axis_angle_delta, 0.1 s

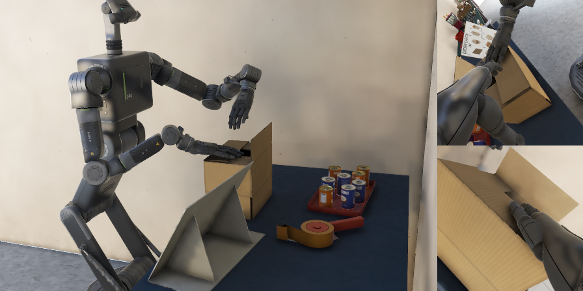R 453 -52 927, 30 20 -93, 86 37 36, 31, tips 56 104 75, 27 144 96, 4 154 101, -18 146 96, -40 124 84. L 454 175 1036, 1 0 -100, -2 100 0, 96, tips 16 36 106, 21 -130 107, 4 -130 108, -13 -131 104, -31 -125 84. Base. Camera 1248 -1708 1592, -41 86 -30, 91 42 -4

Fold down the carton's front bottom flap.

right position: -0.1 0.0 -0.4; rotation: -0.46 0.87 0.16 1.1; gripper: 2.8; thumb: 0.1 0.0 0.0; index: 0.1 -0.4 0.4; middle: 0.0 -0.1 0.1; ring: 0.0 -0.1 0.1; little: 0.1 -0.1 0.1
left position: -0.6 0.9 -4.8; rotation: 0.33 0.90 -0.28 0.4; thumb: 0.0 0.1 0.0; index: 0.0 0.0 0.1; middle: 0.1 0.0 0.0; little: 0.0 0.0 0.0
base: 0.0 0.0 0.0
